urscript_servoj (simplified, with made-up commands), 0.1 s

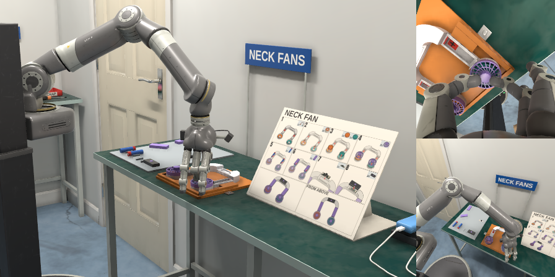R joints 42 57 -47 87 31 69 33, 254 -589 849, 5 1 -100, -92 -40 -5, 16, tips 0 -21 159, 30 94 176, 0 18 161, -30 95 176. Torso joints 740. Camera -985 -1645 1378, 75 62 -24, 64 -77 1
servoj([0.7413, 0.9944, -0.8278, 1.5215, 0.5486, 1.2069, 0.5687])
rq_move(229)
set_thumb([0.000, -0.021, 0.159])
set_index([0.030, 0.094, 0.176])
set_middle([0.000, 0.018, 0.161])
set_ring([-0.030, 0.095, 0.176])
set_torso([0.740])

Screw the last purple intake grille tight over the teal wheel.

servoj([0.7408, 0.9953, -0.8280, 1.5214, 0.5501, 1.2073, 0.5714])
rq_move(217)
set_thumb([0.000, -0.025, 0.159])
set_middle([0.000, 0.022, 0.161])
